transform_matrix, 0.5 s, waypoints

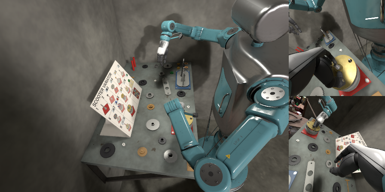R 459 -241 223, 0 0 -100, 42 91 0, 10, tips 15 29 125, 15 65 126, 6 43 74. L 332 97 83, -16 2 -99, 0 100 2, 18, tips 17 -23 107, 17 -68 109, 7 -44 65. Base. Camera 373 621 757, 20 -70 -69, -98 -17 -12
right matrix: -0.907 0.420 0.000 0.459 0.420 0.907 0.003 -0.241 0.001 0.003 -1.000 0.223; gripper: 0.010; thumb: 0.015 0.029 0.125; index: 0.015 0.065 0.126; middle: 0.006 0.043 0.074
left matrix: -0.988 0.001 -0.157 0.332 -0.002 1.000 0.020 0.097 0.157 0.020 -0.987 0.083; gripper: 0.018; thumb: 0.017 -0.023 0.107; index: 0.017 -0.068 0.109; middle: 0.007 -0.044 0.065
base: 0.000 0.000 0.000

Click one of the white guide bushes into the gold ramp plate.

right matrix: -0.907 0.420 0.001 0.459 0.420 0.907 0.003 -0.241 0.001 0.003 -1.000 0.223; thumb: 0.015 0.030 0.125; index: 0.015 0.064 0.126
left matrix: -0.988 0.010 -0.157 0.335 0.007 1.000 0.022 0.095 0.157 0.020 -0.987 0.100; gripper: 0.016; thumb: 0.017 -0.026 0.106; index: 0.018 -0.067 0.107; middle: 0.007 -0.043 0.072
